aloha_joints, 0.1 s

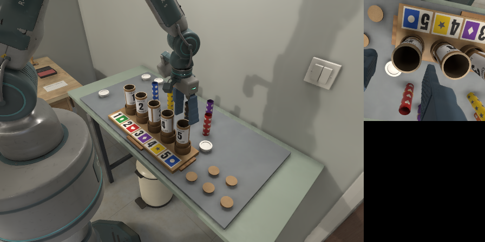R joints 1 26 123 2 32 -15, 473 -4 190, -1 1 -100, -22 98 2, 64. Torso joints 326. Base. Camera 191 -571 667, 35 69 -63, 90 -43 3
[0.015, 0.458, 2.138, 0.026, 0.551, -0.256, 0.72, 0.326, 0.000, 0.000, 0.000]

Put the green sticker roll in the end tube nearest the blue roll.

[-0.060, 0.496, 2.063, 0.026, 0.588, -0.198, 0.72, 0.326, 0.000, 0.000, 0.000]
